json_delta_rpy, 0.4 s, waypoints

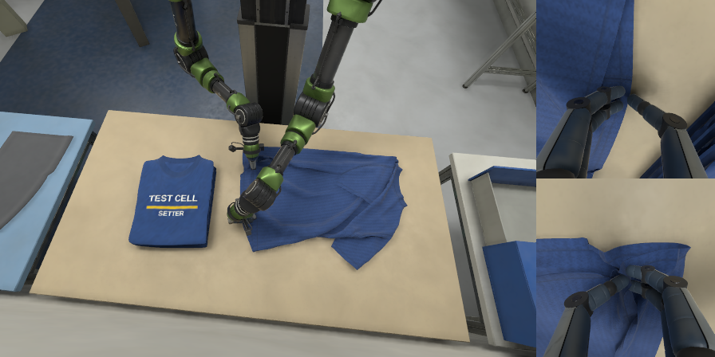R 312 -28 17, 0 0 -100, -98 -22 0, 0, tips 0 -4 140, 12 9 143, -12 9 143. L 557 -29 17, 1 -1 -100, 41 -91 1, 3, tips 0 11 145, 12 -10 146, -12 -10 146. Base. Camera 770 87 942, -39 -4 -92, -13 99 1

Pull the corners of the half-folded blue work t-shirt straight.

{"right": {"position": {"x": -7.8, "y": -4.0, "z": 17.0}, "rotation": {"roll": 0.0, "pitch": 0.1, "yaw": -1.0}, "thumb": {"thumb_x": 0.0, "thumb_y": 12.1, "thumb_z": -6.2}, "index": {"index_x": 0.0, "index_y": -12.8, "index_z": -5.3}, "middle": {"middle_x": 0.0, "middle_y": -13.5, "middle_z": -5.8}}, "left": {"position": {"x": -0.7, "y": 0.8, "z": -3.3}, "rotation": {"roll": 0.0, "pitch": 0.1, "yaw": 0.0}, "grip": 0.05, "thumb": {"thumb_x": 0.0, "thumb_y": 0.8, "thumb_z": 0.5}, "index": {"index_x": 0.0, "index_y": -1.7, "index_z": 0.9}, "middle": {"middle_x": 0.0, "middle_y": -3.0, "middle_z": 2.0}}}
